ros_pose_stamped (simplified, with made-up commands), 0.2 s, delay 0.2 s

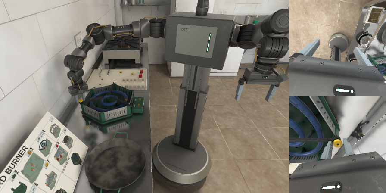R 471 -628 124, -7 -16 -99, 92 -39 0, 35. L 417 323 383, 0 0 -100, 38 -93 0, 110. Base. Camera 1159 204 790, -75 -38 -54, -45 89 -1
right_pose: {position: {x: 0.4711, y: -0.6283, z: 0.1240}, orientation: {x: 0.829, y: 0.552, z: -0.072, w: 0.047}}
right_gripper: {position: 0.0346}
left_pose: {position: {x: 0.4175, y: 0.3229, z: 0.3835}, orientation: {x: 0.981, y: 0.192, z: -0.001, w: 0.000}}
left_gripper: {position: 0.1100}
base: {forward: 0.0000, left: 0.0000, turn_left: 0.000}

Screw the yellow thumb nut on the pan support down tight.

right_pose: {position: {x: 0.4702, y: -0.6309, z: 0.1234}, orientation: {x: 0.832, y: 0.554, z: -0.018, w: 0.012}}
left_pose: {position: {x: 0.4173, y: 0.3229, z: 0.3834}, orientation: {x: 0.981, y: 0.192, z: -0.001, w: 0.000}}
